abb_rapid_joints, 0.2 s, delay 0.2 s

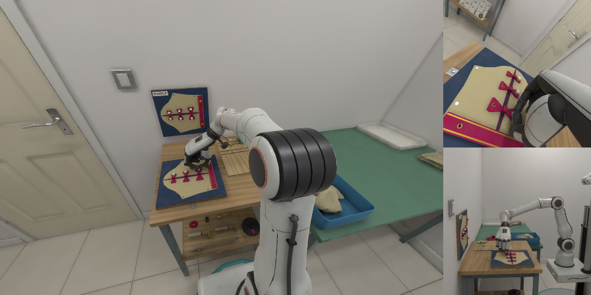R joints 2 11 100 17 81 -121, 566 121 30, 1 0 -100, 16 99 0, 0, tips 24 56 153, 27 73 154, 9 62 99, -14 58 89, -30 56 80. Torso joints 272. Base. Head -14 37. Camera 24 136 553, 78 -19 -60, -24 -97 0
MoveAbsJ [1.5,11.2,99.7,16.6,81.3,-120.8], vmax, fine, tool0;
g_MoveTo 0.0;
Set_thumb [24.1,55.9,153.3];
Set_index [27.0,73.0,154.4];
Set_middle [9.3,61.7,99.5];
Set_ring [-14.1,57.8,88.7];
Set_little [-30.0,55.9,80.3];
Set_torso [271.6];
Set_base [0.0,0.0,0.0];
Set_head [-13.6,36.6];

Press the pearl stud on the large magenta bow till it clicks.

MoveAbsJ [1.4,12.3,101.3,17.7,79.0,-121.5], vmax, fine, tool0;
g_MoveTo 0.4;
Set_thumb [24.2,60.2,153.1];
Set_index [26.9,71.1,155.3];
Set_middle [8.5,62.1,100.1];
Set_ring [-14.2,58.1,88.4];
Set_little [-29.5,55.9,80.2];
Set_torso [270.2];
Set_base [0.0,0.1,0.0];
